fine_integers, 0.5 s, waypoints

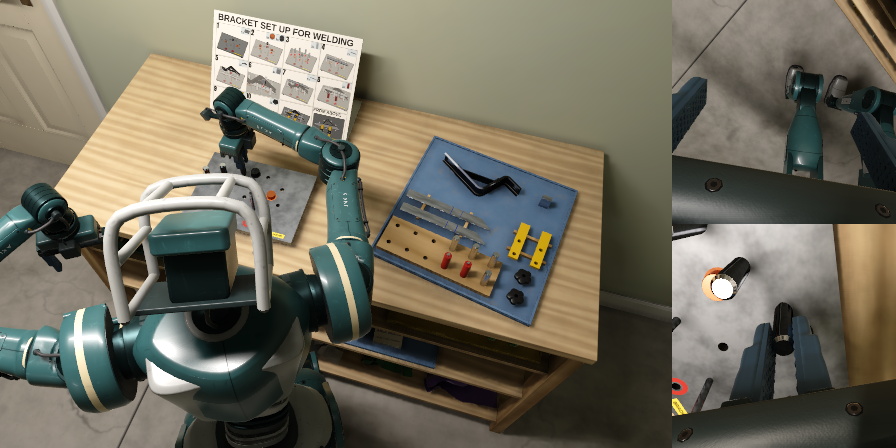R 581 -112 82, 0 0 -100, 84 -55 0, 15. L 347 269 156, 0 0 -100, 0 -100 0, 110. Base. Camera -363 -70 1200, 52 -17 -84, -29 -96 1
58118,-11185,8151,-27609,-14888,8,1481,34680,26923,15603,31415,2,-2,11000,0,0,0

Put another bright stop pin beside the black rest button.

58096,-11167,7205,-27677,-14924,-57,0,34678,26920,15607,31416,1,-1,11000,-5,-1,0
